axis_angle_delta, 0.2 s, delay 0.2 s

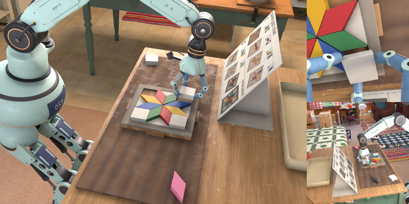R 559 3 60, -10 -10 -99, 69 71 -14, 61, tips 0 -39 141, 33 20 142, -33 19 141. Base. Camera 639 -948 750, -16 77 -62, 97 23 4

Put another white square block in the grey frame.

position: -0.5 -0.6 -1.1; rotation: 0.88 -0.47 -0.02 1.5; gripper: 4.6; thumb: 0.0 0.2 -0.1; index: -0.4 -0.3 -0.1; middle: 0.3 -0.2 0.0
base: 0.0 0.0 0.0
